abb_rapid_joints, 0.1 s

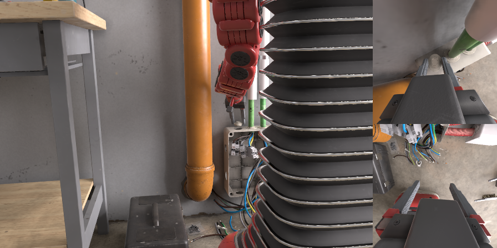R joints 22 10 -33 22 -66 -40 -20, 562 -138 494, 0 0 -100, 0 -100 0, 80. L joints -26 14 12 15 23 -23 -10, 758 7 456, 52 -23 -82, -39 -92 0, 35. Torso joints 340. Camera -775 383 789, 97 -9 -21, -10 -99 -3
T_ROB_R: MoveAbsJ [21.7,9.9,-33.2,22.2,-65.9,-39.7,-20.4], vmax, fine, tool0;
T_ROB_R: g_MoveTo 80.0;
T_ROB_L: MoveAbsJ [-26.1,14.3,11.7,14.7,23.1,-23.0,-9.6], vmax, fine, tool0;
T_ROB_L: g_MoveTo 34.9;
Set_torso [339.6];

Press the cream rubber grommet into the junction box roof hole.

T_ROB_L: MoveAbsJ [-26.5,14.3,11.4,13.7,22.6,-21.6,-10.6], vmax, fine, tool0;
T_ROB_L: g_MoveTo 30.0;
